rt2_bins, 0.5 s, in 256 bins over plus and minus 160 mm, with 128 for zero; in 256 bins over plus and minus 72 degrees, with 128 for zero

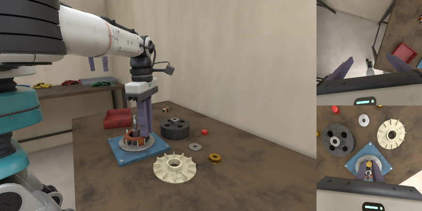R 312 -458 61, 0 0 -100, -96 -30 0, 21. L 500 80 240, 0 0 -100, 0 -100 0, 128. Base. Camera -35 -801 292, 74 61 -29, 63 -78 -5

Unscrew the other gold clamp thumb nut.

0 130 130 128 128 128 213 184 128 128 128 128 128 128 0 128 128 128
